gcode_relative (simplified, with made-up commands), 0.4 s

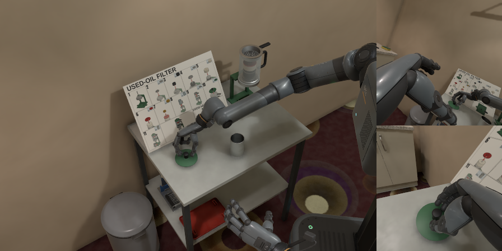R 721 -88 765, 2 50 -87, 100 -2 1, 32, tips 16 22 124, 26 72 124, 6 71 125, -13 40 67. L 455 295 991, 23 -92 -31, -92 -10 -38, 96, tips 17 13 122, 29 -106 123, 6 -107 125, -18 -107 121. Base. Camera 478 924 1978, 15 -69 -71, -99 -16 -6

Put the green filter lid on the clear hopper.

T1 G91 G1 X0.0 Y0.0 Z0.0 A0.0 B0.0 C0.0 S19.3
T1 M100 (thumb) 0.0 4.9 0.0
T1 M100 (index) -0.4 -4.7 0.0
T1 M100 (middle) 0.0 -5.8 0.0
